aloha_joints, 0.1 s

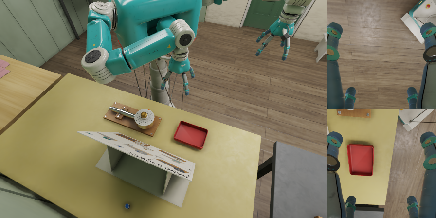R joints 80 35 -56 103 89 -105 -7, 410 -86 270, 0 0 -100, 0 100 0, 126, tips 0 -73 123, 72 0 123, 0 72 123, -72 0 123. L joints 75 70 -51 96 -83 106 -47, 467 346 326, 0 0 -100, 0 -100 0, 126, tips 0 73 123, 73 0 123, 0 -73 123, -73 0 123. Torso joints 540. Base. Camera 860 -362 792, -54 24 -81, 44 90 -2
[1.317, 1.226, -0.899, 1.670, -1.449, 1.847, -0.817, 1.00, 0.000, 0.073, 0.123, 0.073, 0.000, 0.123, 0.000, -0.073, 0.123, -0.073, 0.000, 0.123, 1.399, 0.612, -0.975, 1.800, 1.561, -1.835, -0.131, 1.00, 0.000, -0.073, 0.123, 0.072, 0.000, 0.123, 0.000, 0.072, 0.123, -0.072, 0.000, 0.123, 0.540, 0.000, 0.000, 0.000]

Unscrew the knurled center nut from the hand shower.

[1.313, 1.221, -0.901, 1.667, -1.454, 1.842, -0.819, 1.00, 0.000, 0.073, 0.123, 0.073, 0.000, 0.123, 0.000, -0.073, 0.123, -0.073, 0.000, 0.123, 1.401, 0.621, -0.990, 1.804, 1.565, -1.820, -0.099, 0.96, 0.000, -0.065, 0.123, 0.065, 0.000, 0.123, 0.000, 0.065, 0.123, -0.065, 0.000, 0.123, 0.542, 0.001, 0.000, 0.000]
